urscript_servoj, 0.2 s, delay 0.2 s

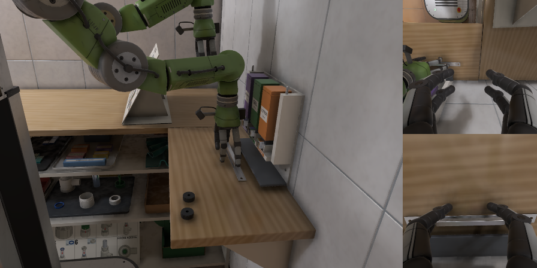R joints -31 30 -3 63 145 107 87, 522 57 20, 4 0 -100, 1 100 0, 62, tips 18 -39 146, 18 39 147, -18 78 143, -18 -78 143. L joints 8 -25 84 59 62 -149 -38, 482 251 241, 10 -1 -100, 1 100 0, 58, tips 18 37 146, 18 -37 146, -18 -37 146, -18 38 147. Torso joints 798. Base. Camera 344 -684 404, 12 91 -40, 99 -12 2
servoj([-0.5324, 0.5301, -0.0537, 1.1020, 2.5243, 1.8756, 1.5116]) # right
rq_move(129) # right
set_thumb([0.018, -0.039, 0.146]) # right
set_index([0.018, 0.039, 0.147]) # right
set_middle([-0.018, 0.078, 0.143]) # right
set_ring([-0.018, -0.078, 0.143]) # right
servoj([0.1420, -0.4293, 1.4742, 1.0238, 1.0793, -2.5936, -0.6587]) # left
rq_move(137) # left
set_thumb([0.018, 0.037, 0.146]) # left
set_index([0.018, -0.037, 0.146]) # left
set_middle([-0.018, -0.037, 0.146]) # left
set_ring([-0.018, 0.038, 0.147]) # left
set_torso([0.798])
set_base([0.000, 0.000, 0.0000])

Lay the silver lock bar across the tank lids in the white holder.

servoj([-0.5319, 0.5328, -0.0600, 1.0921, 2.5357, 1.8527, 1.5221]) # right
rq_move(130) # right
set_thumb([0.018, -0.038, 0.146]) # right
set_index([0.018, 0.040, 0.147]) # right
set_middle([-0.018, 0.079, 0.143]) # right
set_ring([-0.018, -0.081, 0.143]) # right
rq_move(138) # left
set_index([0.018, -0.038, 0.146]) # left
set_middle([-0.018, -0.038, 0.146]) # left
set_base([0.000, 0.000, -0.0001])
